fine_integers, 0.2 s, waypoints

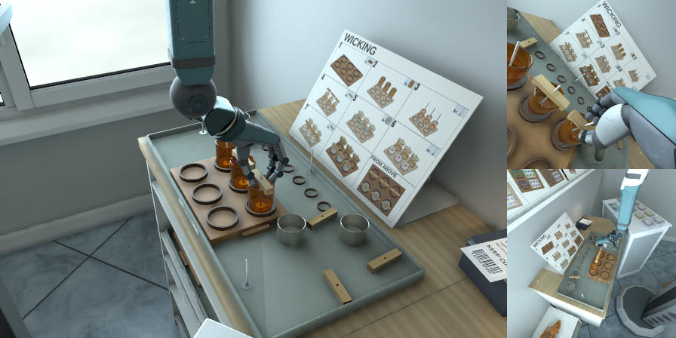R 534 96 104, 8 -10 -99, 94 33 4, 21, tips 15 29 124, 21 65 126, 4 64 125. Camera 426 -598 627, 11 81 -58, 99 -13 0
53368,9598,10396,17495,24573,-567,2106,1513,2879,12448,2111,6533,12565,382,6437,12500

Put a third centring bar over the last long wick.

53373,9608,11085,17499,24565,-576,2120,1458,2817,12447,2110,6558,12563,384,6454,12494
